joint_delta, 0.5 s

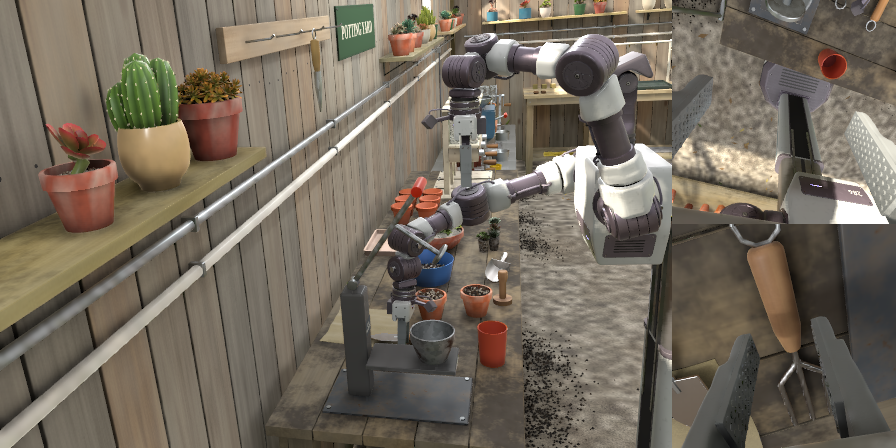R joints 79 -10 -103 35 -67 6 -38, 606 48 904, 5 13 -99, 9 99 14, 40. L joints 165 12 -145 86 -84 72 128, 431 210 1433, 0 0 -100, 0 -100 0, 104. Torso joints 832. Camera 456 1628 1807, 18 -93 -32, -98 -17 -8

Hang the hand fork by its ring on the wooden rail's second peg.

R449401293316596684515500 L500498499499499501499500
